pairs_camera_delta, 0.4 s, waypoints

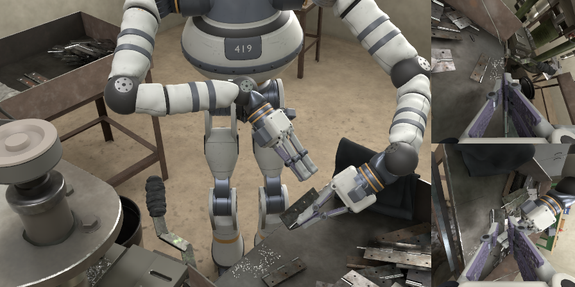R 199 64 1058, 59 81 -9, 40 -38 -83, 18. L 197 165 1006, -77 58 27, -58 -81 8, 2. Camera 842, -7 -80 -59

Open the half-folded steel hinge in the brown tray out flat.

R: position x=+16 y=+30 z=-2 rotation rx=+1.1 ry=+0.5 rz=+0.1 | L: position x=+0 y=+0 z=+0 rotation rx=+0.1 ry=+0.0 rz=+0.0 grip=-2
